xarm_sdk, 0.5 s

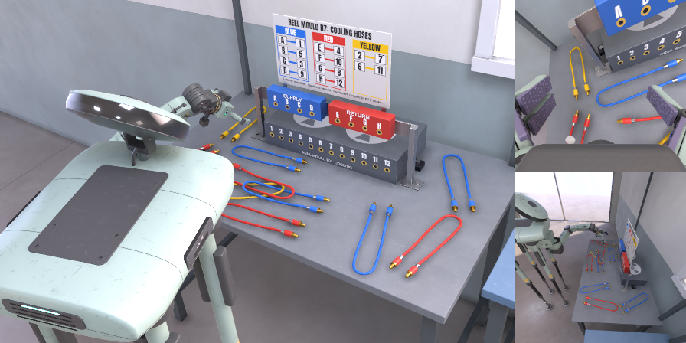R 832 89 234, 78 -13 -62, -43 -82 -38, 120. Base. Camera -674 -620 1210, 73 32 -60, 32 -94 -11
arm.set_servo_cartesian([831.9, 89.3, 233.6, -148.6, -43.6, -50.8])
arm.set_gripper_position(849)
base.move(0.0, 0.0, 0.0)

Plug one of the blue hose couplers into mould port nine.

arm.set_servo_cartesian([827.4, 98.1, 195.8, -181.2, -32.8, 3.7])
arm.set_gripper_position(850)
